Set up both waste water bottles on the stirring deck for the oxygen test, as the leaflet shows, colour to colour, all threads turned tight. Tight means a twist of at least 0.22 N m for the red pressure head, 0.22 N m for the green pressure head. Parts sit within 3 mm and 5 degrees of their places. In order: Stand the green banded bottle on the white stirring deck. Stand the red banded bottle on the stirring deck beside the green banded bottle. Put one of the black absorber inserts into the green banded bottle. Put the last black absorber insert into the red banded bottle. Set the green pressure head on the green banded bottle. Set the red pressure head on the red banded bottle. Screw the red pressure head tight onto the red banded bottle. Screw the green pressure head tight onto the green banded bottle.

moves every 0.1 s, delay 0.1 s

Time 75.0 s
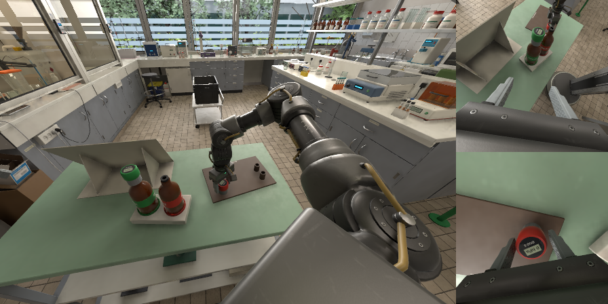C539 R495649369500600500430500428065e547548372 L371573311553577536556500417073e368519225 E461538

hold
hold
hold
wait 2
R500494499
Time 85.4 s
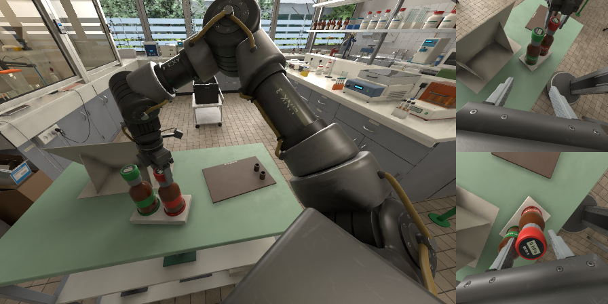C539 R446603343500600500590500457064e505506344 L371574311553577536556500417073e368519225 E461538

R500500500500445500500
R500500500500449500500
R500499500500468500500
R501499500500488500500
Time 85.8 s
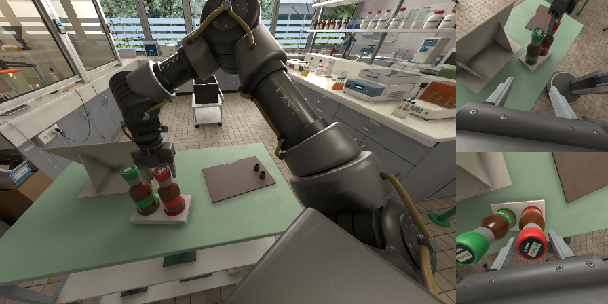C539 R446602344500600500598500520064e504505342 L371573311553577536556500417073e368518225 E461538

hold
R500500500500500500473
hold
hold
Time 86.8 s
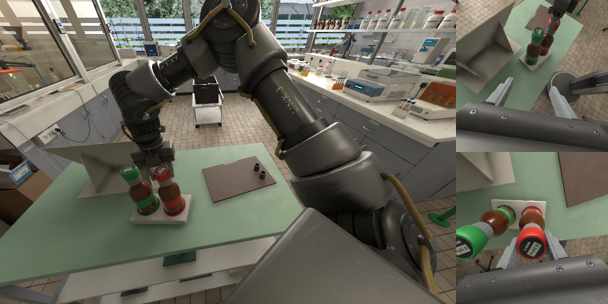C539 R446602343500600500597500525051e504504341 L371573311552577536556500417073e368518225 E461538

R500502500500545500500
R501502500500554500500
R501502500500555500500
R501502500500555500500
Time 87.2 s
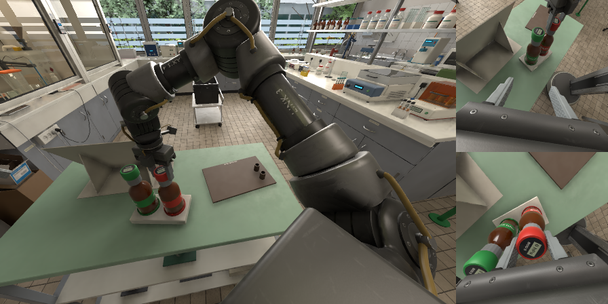C539 R446602343500600500590500456051e505508345 L371573311552577536556500417073e368519225 E461538

R500502500500555500500
R500502500500555500500
R501503500500555500500e500509507
R501503499500555500500
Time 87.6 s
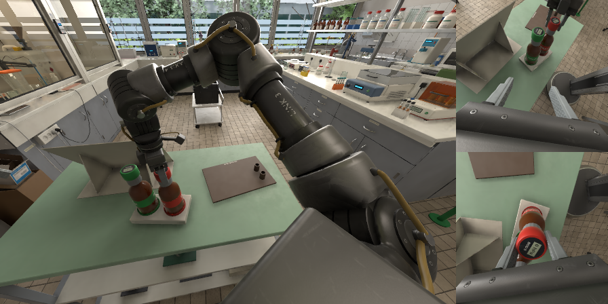C539 R446603344500600500530500405051e505512348 L371573311552577536556500417073e368519225 E461539

R501503499500555500500
R501503499499556500500
R501503500499555500500e501509505
R500503500499555500500e500502501
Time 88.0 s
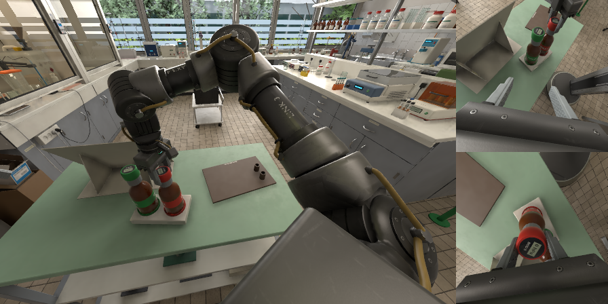C539 R446603344500600500452500412051e505516351 L371574311553577536556500417073e368519225 E461538

R500503499499554500500
R500503498499555500500e500500500
R500503499499555500500
R500503499499555500500e501504502
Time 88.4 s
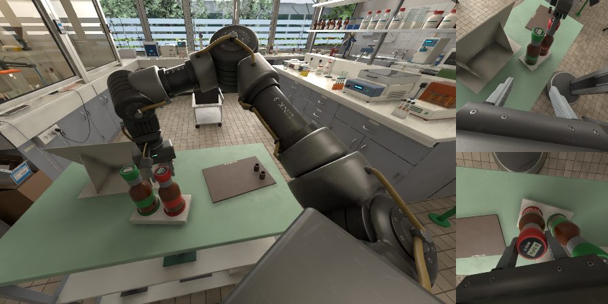C539 R446603344500600501404500472051e505516351 L371573311552577536556500417073e367519225 E461538

R500503499499555501500e501501501
R500503499499555501500
R500503499500555501500e500501501
R499503499499555501500e500501501
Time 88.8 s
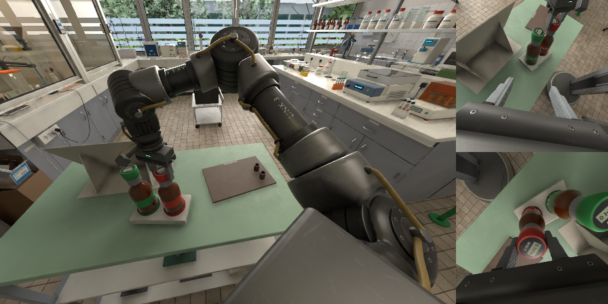C539 R446603344500600500413500550051e505516351 L371573311552577536556500417073e367519225 E461538

R499503499499555501500
R499503499500555501500e500502501
R500503500500555500500
R500503500500554500500e500500500
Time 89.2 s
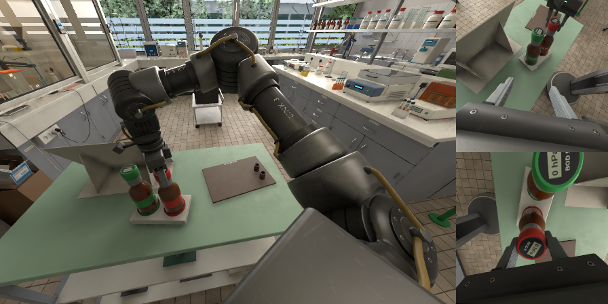C539 R446603343500600500475500597051e505517351 L371573311552577536556500417073e367519225 E461538

R500503500500555500500e500500500
R500503500500555500500
R500503500500551500514
R500502500500533500500e500503502
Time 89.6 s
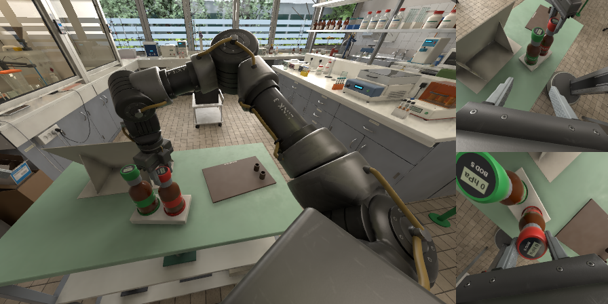C539 R446603344500600500543500590051e505517352 L371573311552577536556500417073e368519225 E461538

hold
R500499499500499500500
R500499499500491500500e500496497
R500499500500473500500
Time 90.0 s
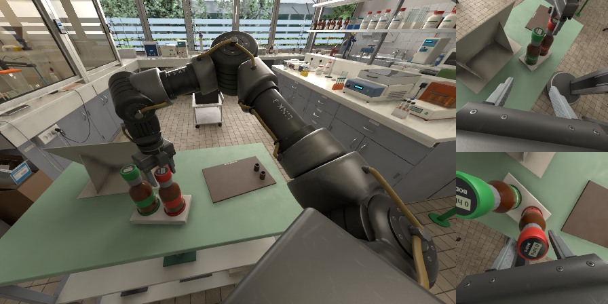C539 R446604343500600500555500584065e505517351 L371573311553577536556500417073e368519225 E461538

R500500500500455500500
R500500500500446500500e500489494
R500500500500444500500
R500499500500444500500
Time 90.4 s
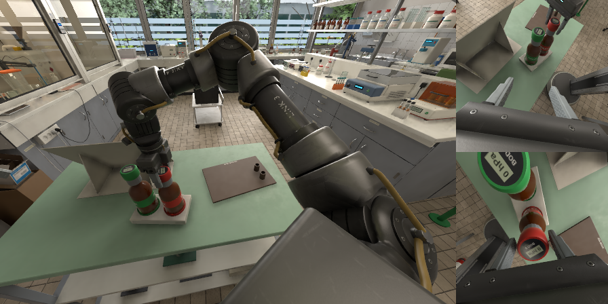C539 R446604343500600500485500599065e505514349 L371573311552577536556500417073e368519225 E461538

R501500500500444500500e500489493
R501500500500444500500
R500499500500444500500
R500500500500444500500e499489491
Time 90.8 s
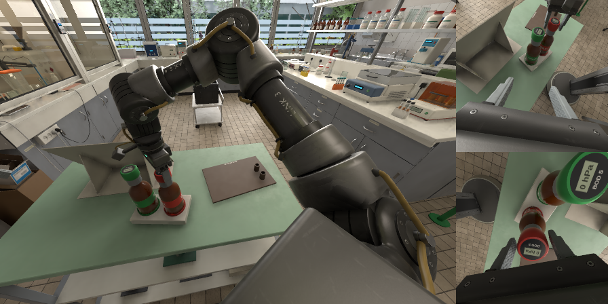C539 R446604343500600500423500564065e505510347 L371573311553577536556500417073e368519225 E461538

R500500500500448500500
R500500500500467500500
R500499500500487501500
hold
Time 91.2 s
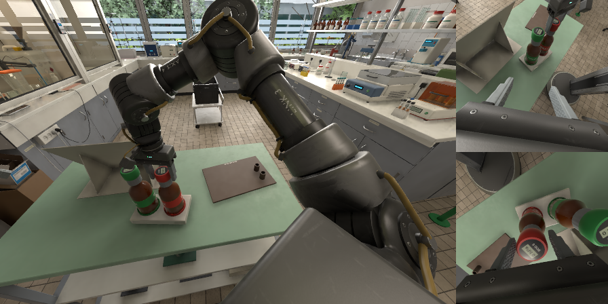C539 R446604343500600500400500509065e504507344 L371573311553577536556500417073e368519225 E461538

R501500500500500500473
R500500500
hold
hold
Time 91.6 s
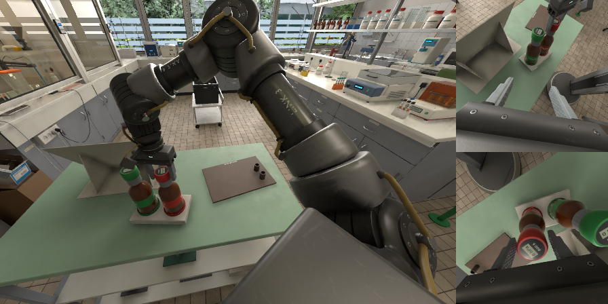C539 R446604343500600500400500509051e504507344 L371573311552577536556500417073e368519225 E461538

hold
hold
hold
hold
R500502500500511500500
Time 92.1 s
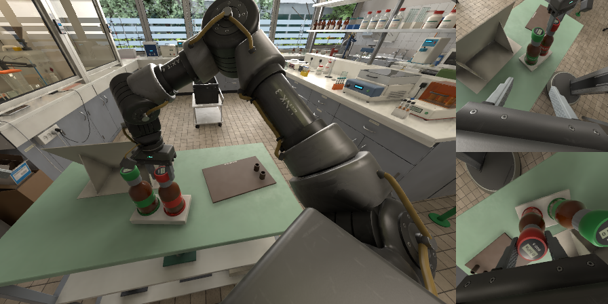C539 R446604343500600500400500509051e504507344 L371573311552577536556500417073e368519225 E461538

R500506500500531500500
R500509500500545500500
R500510500500549500500
R500510500500551500500
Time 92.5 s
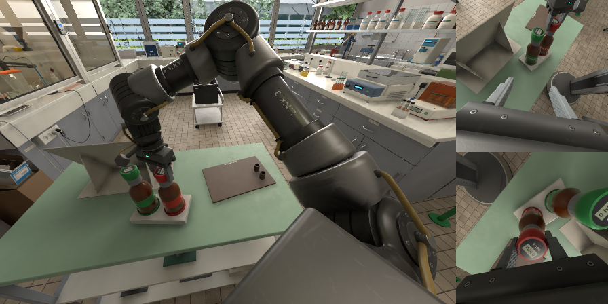C538 R445604344500600500415500553051e504511347 L371573311552577536556500417073e367519225 E461538

R500509500499551500500
R501509500499550500500
R501509500500550500500
R501508499499548500500
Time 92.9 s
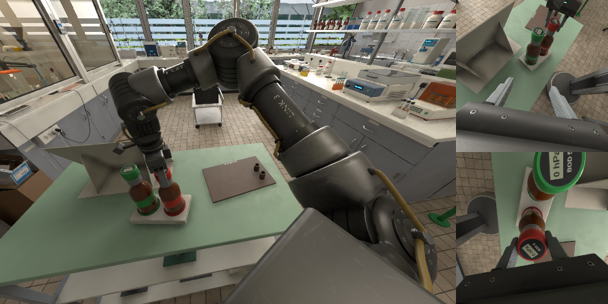C538 R446604344500600500464500593051e505514350 L371573311552577536556500417073e367519225 E461538

R501508500499542500500
R501508500499533500500
R501509499499525500500
R501508499499519500500
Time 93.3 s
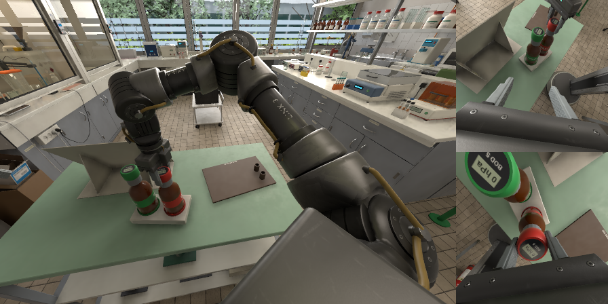C538 R446604344500600500527500596051e505519352 L371573311552577536556500417073e367519225 E461538

R501508499499514500500
R500508499499509500500
R500508499499505500500
hold
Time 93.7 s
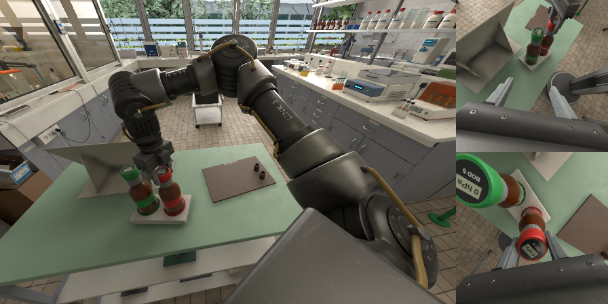C538 R446604344500600500542500591051e505520353 L371573311552577536556500417073e367519225 E461538

hold
R500502500500500500520
R500504499499501500500e501497499
R500503499e501495498
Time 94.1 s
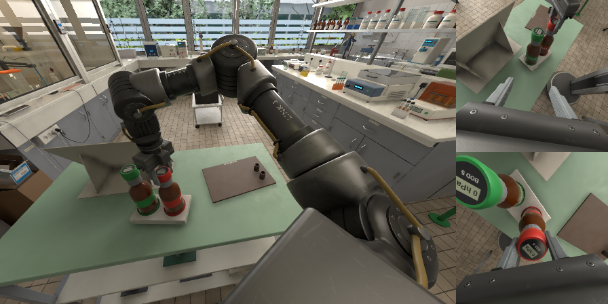C539 R446604344500600500542500591051e505519352 L371573311552577536556500417073e368519225 E461538

R500501498e500495497
Re501495498
hold
hold
